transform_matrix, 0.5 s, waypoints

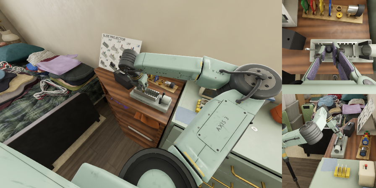R 654 166 931, 48 -9 -87, -19 -98 -1, 20. Camera 231 27 1321, 65 24 -72, 34 -94 0
matrix: 0.853 -0.194 0.485 0.654 -0.173 -0.981 -0.088 0.166 0.493 -0.009 -0.870 0.931; gripper: 0.020

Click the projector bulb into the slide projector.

matrix: 0.853 -0.194 0.485 0.654 -0.173 -0.981 -0.088 0.166 0.493 -0.009 -0.870 0.912; gripper: 0.000
